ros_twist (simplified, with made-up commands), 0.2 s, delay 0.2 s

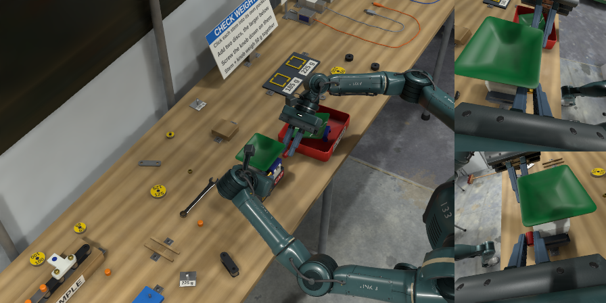R 574 -101 112, 11 76 -65, 99 -15 0, 14. L 591 11 106, -12 -76 -64, -99 15 0, 12. Base. Camera 148 1003 1395, 33 -59 -73, -90 -44 -6

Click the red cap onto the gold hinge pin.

right_twist: {linear: {x: 0.007, y: 0.032, z: 0.000}, angular: {x: 0.00, y: 0.00, z: 0.00}}
right_gripper: {position: 0.000}
left_twist: {linear: {x: 0.000, y: 0.000, z: 0.000}, angular: {x: 0.00, y: 0.00, z: 0.00}}
left_gripper: {position: 0.000}
cmd_vel: {linear: {x: 0.000, y: 0.000}, angular: {z: 0.00}}
